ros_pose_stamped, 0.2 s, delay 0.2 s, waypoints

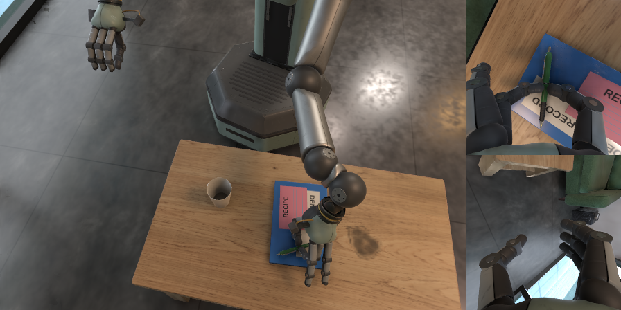R 556 -224 254, 64 21 -74, 70 24 67, 56, tips 0 -37 145, 23 36 146, 0 36 146, -23 36 147. L 699 421 17, 44 -15 -89, -65 -73 -20, 3, tips 0 15 129, 23 -88 140, 0 -7 132, -23 -93 137. Camera 961 411 874, -43 -28 -86, -49 87 -4
right_pose: {position: {x: 0.5562, y: -0.2241, z: 0.2543}, orientation: {x: 0.546, y: 0.757, z: 0.290, w: 0.212}}
right_gripper: {position: 0.0557}
right_thumb: {thumb_x: 0.0000, thumb_y: -0.0375, thumb_z: 0.1448}
right_index: {index_x: 0.0230, index_y: 0.0360, index_z: 0.1462}
right_middle: {middle_x: 0.0000, middle_y: 0.0359, middle_z: 0.1465}
right_ring: {ring_x: -0.0230, ring_y: 0.0358, ring_z: 0.1466}
left_pose: {position: {x: 0.6987, y: 0.4214, z: 0.0173}, orientation: {x: -0.899, y: 0.368, z: -0.237, w: 0.013}}
left_gripper: {position: 0.0035}
left_thumb: {thumb_x: 0.0000, thumb_y: 0.0146, thumb_z: 0.1292}
left_index: {index_x: 0.0230, index_y: -0.0878, index_z: 0.1403}
left_middle: {middle_x: 0.0000, middle_y: -0.0066, middle_z: 0.1316}
left_ring: {ring_x: -0.0230, ring_y: -0.0934, ring_z: 0.1370}

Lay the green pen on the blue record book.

right_pose: {position: {x: 0.5562, y: -0.2244, z: 0.2542}, orientation: {x: 0.546, y: 0.757, z: 0.290, w: 0.212}}
right_gripper: {position: 0.0564}
right_thumb: {thumb_x: 0.0000, thumb_y: -0.0374, thumb_z: 0.1447}
right_index: {index_x: 0.0230, index_y: 0.0355, index_z: 0.1463}
right_middle: {middle_x: 0.0000, middle_y: 0.0362, middle_z: 0.1465}
right_ring: {ring_x: -0.0230, ring_y: 0.0352, ring_z: 0.1466}
left_pose: {position: {x: 0.6987, y: 0.4218, z: 0.0198}, orientation: {x: -0.899, y: 0.368, z: -0.237, w: 0.013}}
left_gripper: {position: 0.0050}
left_thumb: {thumb_x: 0.0000, thumb_y: 0.0156, thumb_z: 0.1292}
left_index: {index_x: 0.0230, index_y: -0.0879, index_z: 0.1403}
left_middle: {middle_x: 0.0000, middle_y: -0.0076, middle_z: 0.1316}
left_ring: {ring_x: -0.0230, ring_y: -0.0928, ring_z: 0.1371}
